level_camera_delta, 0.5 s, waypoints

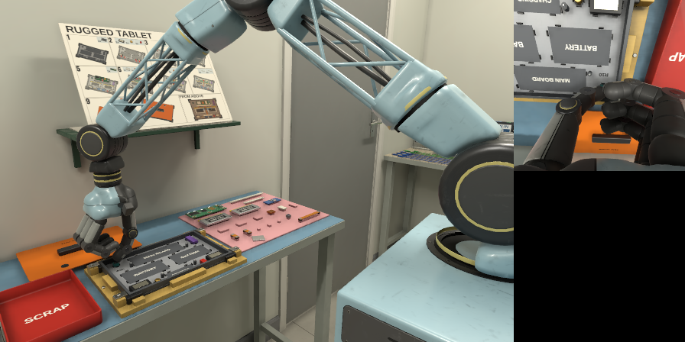R -342 408 774, 1 100 0, -74 1 -67, 0, tips 0 0 176, 30 14 132, 0 14 132, -30 14 132. Base. Camera 461, 0 25 97, 100 0 0

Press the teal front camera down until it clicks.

R503524502500500501500t500500500i500500500m500501500r500500500 B500500500
